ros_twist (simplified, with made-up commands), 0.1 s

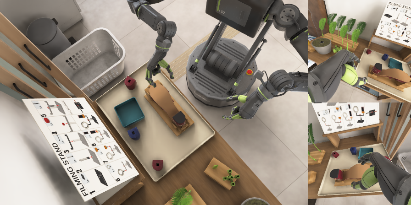R 554 -63 205, 27 64 -72, 81 -55 -18, 69, tips 15 5 124, 24 89 125, 6 90 125, -10 41 66, -21 39 60. L 516 234 240, 26 -68 -69, -93 -37 2, 37, tips 15 -11 125, 15 -83 126, 6 -43 74, -10 -40 66, -22 -39 59. Camera 872 275 1267, -19 -27 -94, -60 79 -11

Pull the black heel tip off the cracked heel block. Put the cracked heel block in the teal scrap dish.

right_twist: {linear: {x: 0.121, y: 0.191, z: -0.014}, angular: {x: -0.30, y: -0.12, z: 0.50}}
right_gripper: {position: 0.070}
right_thumb: {thumb_x: 0.000, thumb_y: 0.000, thumb_z: 0.000}
right_index: {index_x: 0.000, index_y: 0.000, index_z: 0.000}
right_middle: {middle_x: 0.000, middle_y: 0.000, middle_z: 0.000}
right_ring: {ring_x: 0.000, ring_y: 0.000, ring_z: 0.000}
right_little: {little_x: 0.000, little_y: 0.000, little_z: 0.000}
left_twist: {linear: {x: 0.200, y: -0.101, z: -0.084}, angular: {x: 0.05, y: -0.03, z: -0.70}}
left_gripper: {position: 0.042}
left_thumb: {thumb_x: 0.000, thumb_y: 0.000, thumb_z: 0.000}
left_index: {index_x: 0.000, index_y: 0.000, index_z: 0.000}
left_middle: {middle_x: 0.000, middle_y: 0.000, middle_z: 0.000}
left_ring: {ring_x: 0.000, ring_y: 0.000, ring_z: 0.000}
left_little: {little_x: 0.000, little_y: 0.000, little_z: 0.000}
